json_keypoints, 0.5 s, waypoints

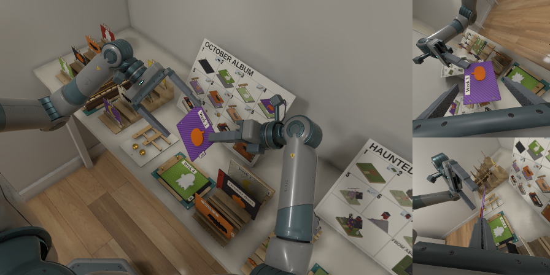R 590 -87 259, -24 79 -57, 66 -30 -68, 1. L 575 33 252, 17 -84 -52, -64 30 -70, 128. Base. Camera 170 -423 922, 47 41 -78, 70 -71 5
{"right": {"points": [617.8, -181.1, 327.1, 582.5, -83.5, 265.9, 596.7, -89.9, 251.2]}, "left": {"points": [554.4, 133.9, 314.3, 527.5, 55.8, 200.0, 622.8, 11.0, 304.0]}, "base": [0.0, 0.0, 0.000]}

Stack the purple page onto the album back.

{"right": {"points": [613.8, -177.2, 325.8, 578.2, -78.9, 266.0, 591.4, -84.9, 251.7]}, "left": {"points": [561.3, 108.4, 296.0, 534.7, 30.2, 181.8, 630.0, -14.2, 285.9]}, "base": [-0.2, 0.4, 0.000]}
